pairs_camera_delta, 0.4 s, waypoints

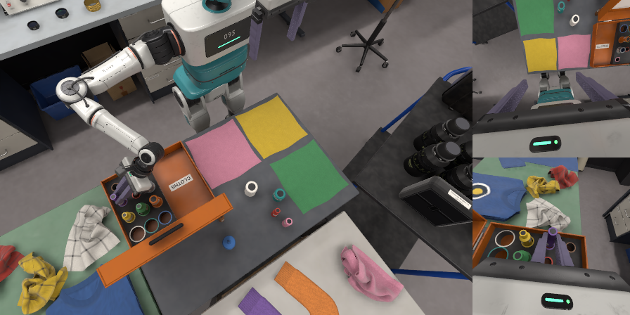R -433 146 896, -64 61 47, -54 -79 30, 20. L 104 -321 692, -5 39 92, -81 52 -26, 128. Base. Camera 1849, 5 -38 -92

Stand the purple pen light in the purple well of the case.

R: position x=+0 y=+3 z=+7 rotation rx=-0.1 ry=+0.0 rz=+0.0 grip=-3 | base forward=+0 left=+0 turn_left=+0.0
